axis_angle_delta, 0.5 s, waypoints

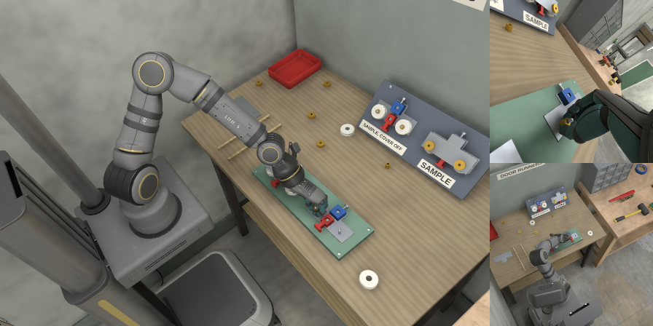R 400 -261 30, -1 -2 -100, 26 -97 2, 6, tips 12 28 104, 18 50 105, 3 43 105. Base. Camera 70 -662 891, 25 59 -77, 80 -57 -17

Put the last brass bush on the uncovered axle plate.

position: 0.0 0.0 0.8; gripper: 2.9; thumb: 0.0 -1.3 0.0; index: 0.0 1.2 0.0; middle: 0.0 1.8 0.0
base: 0.0 0.0 0.0
